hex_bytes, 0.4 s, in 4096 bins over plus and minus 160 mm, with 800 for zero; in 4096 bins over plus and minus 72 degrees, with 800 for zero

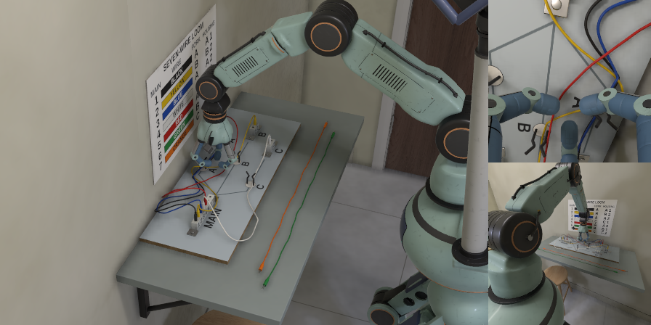R -55 1203 1560, 1 100 -1, -77 1 64, 23, tips 0 -19 132, 16 10 133, -17 10 133. Base. Camera 1254, 1 61 79, 100 -2 0

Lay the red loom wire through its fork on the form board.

7FE7FF9DB800800809D65800800800800800800800800800800800800
